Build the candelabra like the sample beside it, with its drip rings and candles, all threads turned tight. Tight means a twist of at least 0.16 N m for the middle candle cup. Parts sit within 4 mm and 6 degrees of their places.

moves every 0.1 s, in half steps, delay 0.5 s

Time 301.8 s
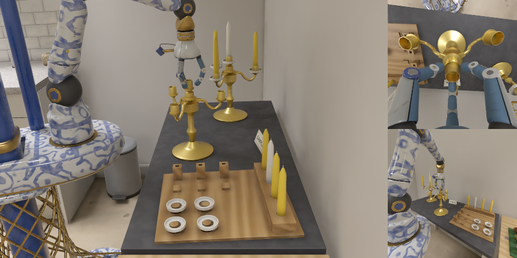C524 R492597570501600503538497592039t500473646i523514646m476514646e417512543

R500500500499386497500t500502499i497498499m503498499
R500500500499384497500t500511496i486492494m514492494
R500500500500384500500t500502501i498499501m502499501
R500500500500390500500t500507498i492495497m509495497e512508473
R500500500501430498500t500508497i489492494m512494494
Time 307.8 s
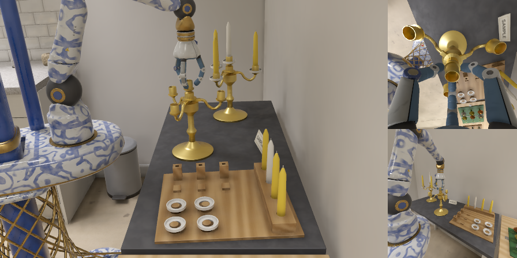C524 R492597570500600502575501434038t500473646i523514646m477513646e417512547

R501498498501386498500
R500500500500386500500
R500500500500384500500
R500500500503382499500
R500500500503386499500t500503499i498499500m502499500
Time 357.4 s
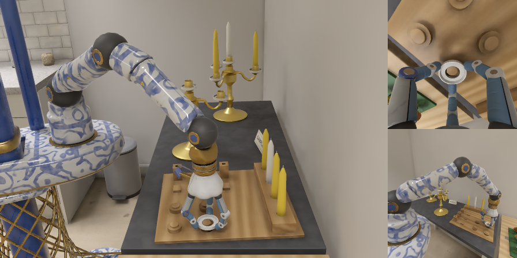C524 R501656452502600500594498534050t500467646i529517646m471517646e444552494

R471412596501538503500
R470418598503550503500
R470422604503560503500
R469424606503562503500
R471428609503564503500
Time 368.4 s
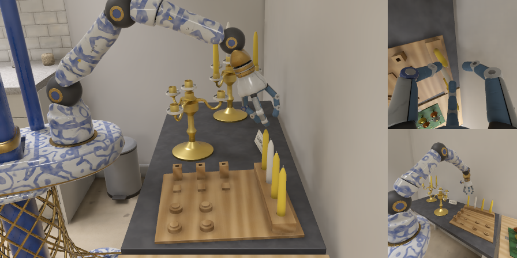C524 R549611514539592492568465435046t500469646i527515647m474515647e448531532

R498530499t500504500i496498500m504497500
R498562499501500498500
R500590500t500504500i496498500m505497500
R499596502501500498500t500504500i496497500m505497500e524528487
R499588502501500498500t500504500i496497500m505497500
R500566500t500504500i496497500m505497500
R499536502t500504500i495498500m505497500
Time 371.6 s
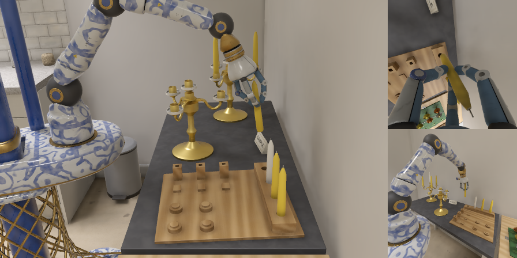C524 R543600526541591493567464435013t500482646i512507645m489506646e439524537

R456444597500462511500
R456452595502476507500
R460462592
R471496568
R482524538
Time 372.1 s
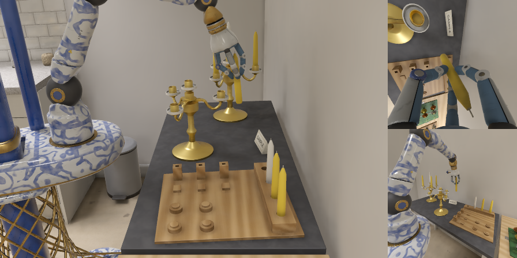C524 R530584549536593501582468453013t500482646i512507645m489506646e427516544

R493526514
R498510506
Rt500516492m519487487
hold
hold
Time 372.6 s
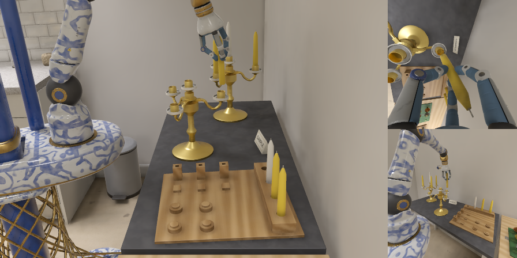C524 R520576571532595506589472465013t500482646i512507645m489506646e421513548

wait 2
R501502498499500502500
R503506497499500504500
R505508498498500506500
R504508500
R502508501499500502500
R500510500
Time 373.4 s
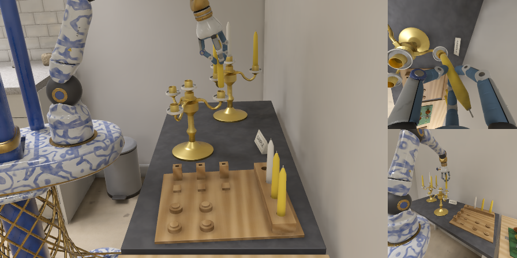C524 R520579572532595506589472465013t500483646i512507645m489506646e421513549

R500510500i484492491
R500510500
R500510500
R501510498
R501510498
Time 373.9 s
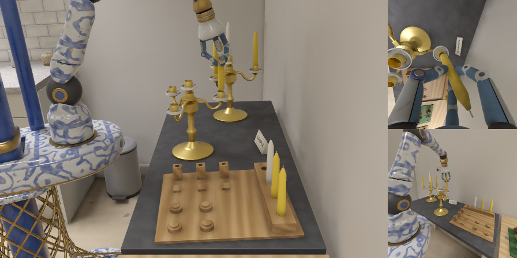C524 R520581572529596505590474465013t500483646i512507645m489506646e423514549

R500512500
R500514500
R500516500
R500516500m518486488
R500516500
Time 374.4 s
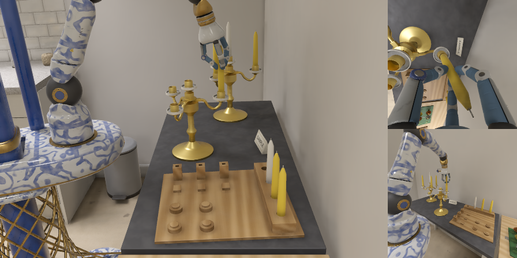C524 R520583572529596505590475466013t500483646i512507645m489506646e424514549

R500516500
R501518498
R503516499
hold
R500504500
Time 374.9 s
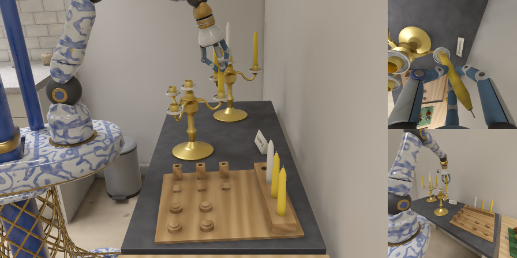C524 R520586572529596505590474465013t500483646i512507645m489506646e424514549

R500500500
R500500500
R500500500
hold
hold
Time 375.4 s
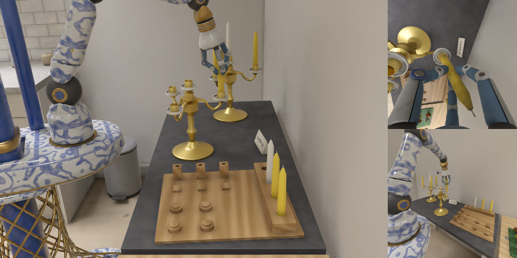C524 R521588572529596505590474465013t500483646i512507645m489506646e425515549

R497500501
hold
R497500501
Rt499512494i488493494m514489491
Rt500504498i496498498m505496497
Rt500499500i501500500m499500500
Rt500499500i501501500m499501500
Rt500498500i501501500m499501500
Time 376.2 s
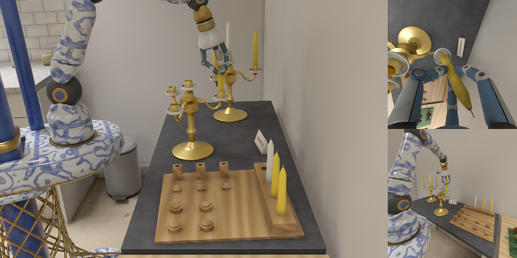C524 R520588572529596505590475465013t500483646i512507645m488506646e424515549

Rt500498500i502501500m498501500
Rt500494500i506503500m494503500
Rt500492500i509505500m489506499
Rt500494501m491505500
hold
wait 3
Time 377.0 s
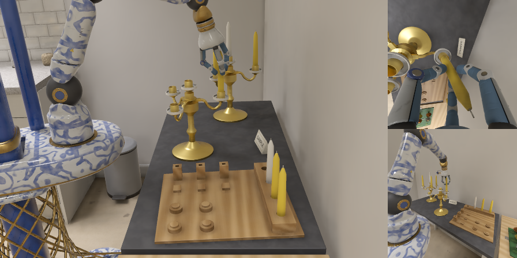C524 R520588572529596505590475465024t500477646i517510646m484509647e424514549

Ri500500501
R500496500t500498500i502501501m498502500
R503480499t500496500i504502501m497502500
R503460499i503502500m497502500
R503444499
R502434501
R502422501
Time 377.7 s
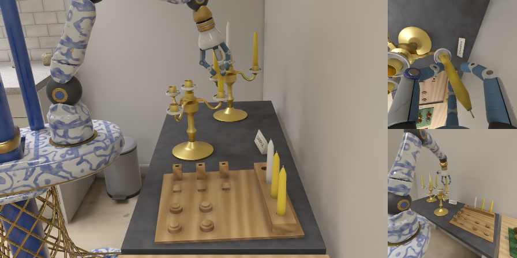C524 R520588572529596505590475465038t500473647i523513646m476513647e424514549

R501414498e507502494
R506404485
R513408464
R522454434
R530510407
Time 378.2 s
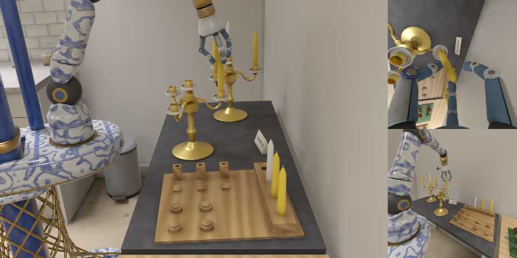C524 R520575572529596505590475466046t500469647i526515647m473515647e423514549

R534552397
R532570401499502497500
R531578405497508490500
R528576406497516484500
R529576404496526475500
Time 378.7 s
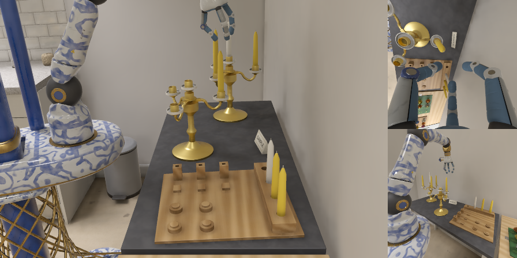C524 R523557562529596505590475466046t500469647i527515647m473515647e427516547

R531574405498532471500
R533572404500532477500
R538568403503532486500
R543568401503534499500
R542566403504534508500
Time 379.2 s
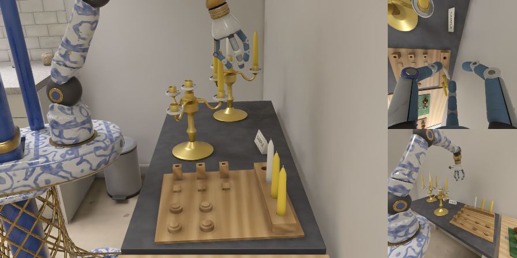C524 R532575536536593502585468459046t500469647i527516647m473515647e429517540

R541568406503528510500
R539568412502520507500
R529566438500510504500
R515560465
R506536485
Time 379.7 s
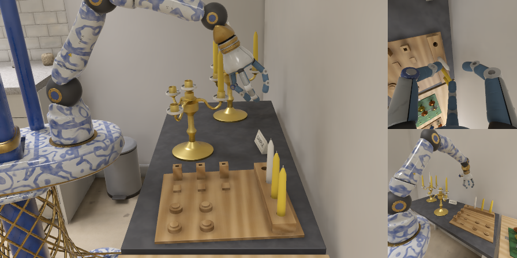C524 R542594510545589490566460436046t500469647i527516647m473515647e434521534

R501512496
hold
hold
hold
hold
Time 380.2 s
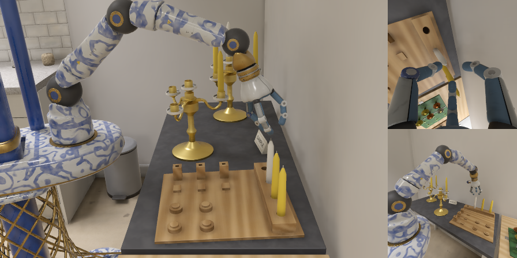C524 R549610494538592487560465428046t500469647i527516647m473515647e449535527

hold
R499530502501500498500t500506500i495497500m505497500
R499564504501500496500
R499590504501500496500t500506500e514520486
R499598502t500503499i497498499m503498499
R500588500501500498500t500508497i491494496m509495496
R502568501t500506500i496497500m504498500
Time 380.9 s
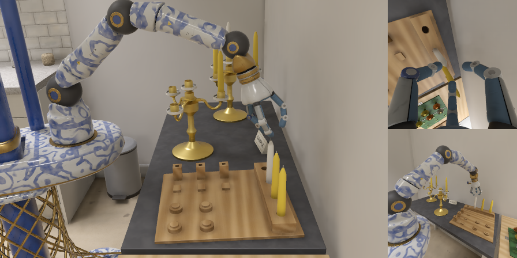C524 R549611494539591487560464428046t500469647i527516647m473515647e450535526

R500536500t500504501
R500514500t500502501i499500502m501500502
Rt500504500i497499501m503498501
Rt500505500i496498500m504498500
R500498500t500505500i495497500m505497500
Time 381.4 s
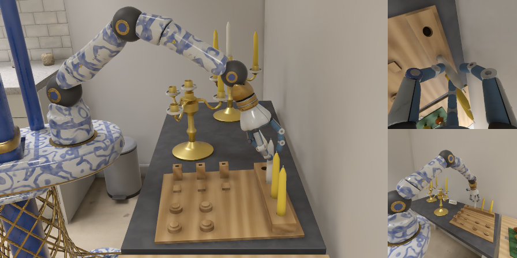C524 R550632494541591487559464428031t500477646i520512646m480512646e454541524

Rt500499500i495497500m500499500
Ri495497500m500499499
Rt500505498i496498498m506496497
Rt500513495i489494493m514492493
Rt500515494i486492491m518490491
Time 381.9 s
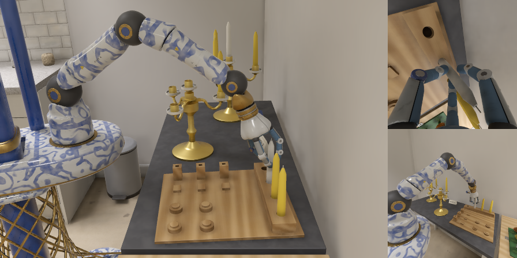C524 R550637494541590487559463428020t500483647i515509647m484510647e455543523

R500496500i486492491
R500478500
R498458499t500511495
R498444499m516489491
R497436501
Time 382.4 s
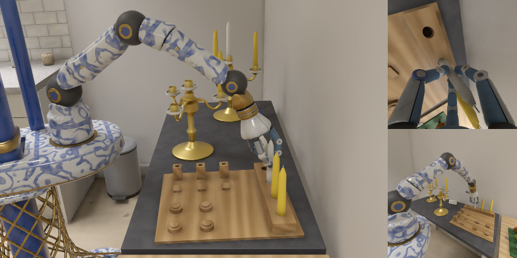C524 R550637494541590487559463428015t500485647i512507647m485509647e455543523

R491418512t500513493i485492490m518488489
R480402527t500515492i483492490m520487488
R466402547t500517491i482491488m522486486
R452414566i482491489
R443424579
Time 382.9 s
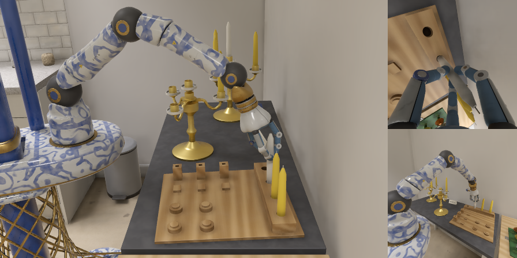C524 R549630494541590487559463428014t500486647i511506646m485509647e453540524

R437432585i482492489
R436438587
R435440589
R433442588500494504500
R434442586500484506500
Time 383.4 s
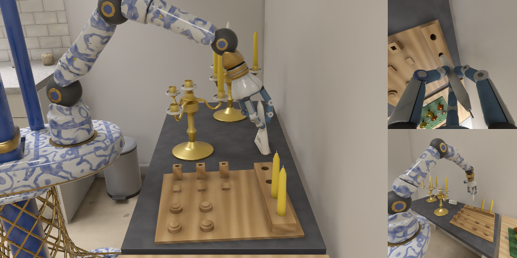C524 R543607503541590487559463428013t500486646i510506645m485509647e442527531

R437440583500468511500
R437440585501452515500
R435440585501444515500
R435438585501444513500
R435438585503458510500
